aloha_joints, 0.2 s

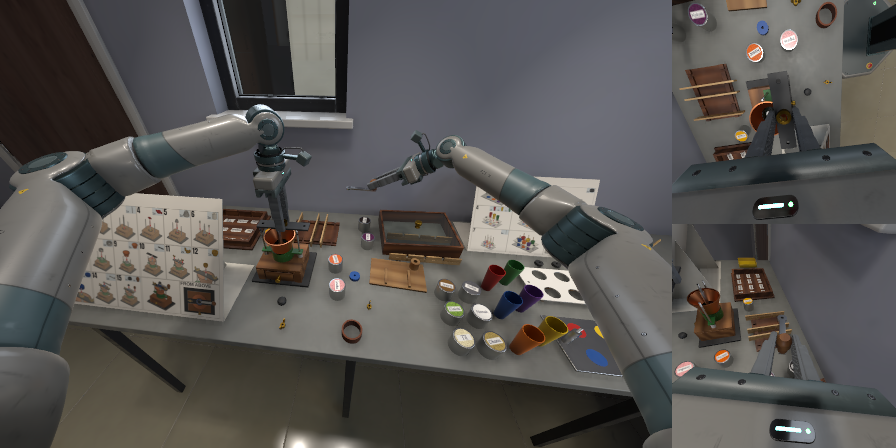R joints 84 26 -75 60 -66 54 -44, 854 -51 269, 32 75 -57, 92 -39 0, 27. L joints 96 38 -84 97 96 -99 -31, 626 209 253, -1 0 -100, -100 2 1, 32. Torso joints 701. Base. Camera 144 9 639, 78 8 -62, 10 -100 0
[1.675, 0.665, -1.461, 1.689, 1.680, -1.734, -0.548, 0.25, 1.462, 0.456, -1.305, 1.053, -1.154, 0.937, -0.773, 0.21, 0.701, 0.000, 0.000, 0.000]

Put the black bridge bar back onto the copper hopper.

[1.659, 0.670, -1.472, 1.553, 1.631, -1.724, -0.695, 0.00, 1.463, 0.457, -1.304, 1.055, -1.153, 0.937, -0.773, 0.00, 0.701, 0.000, 0.000, 0.000]
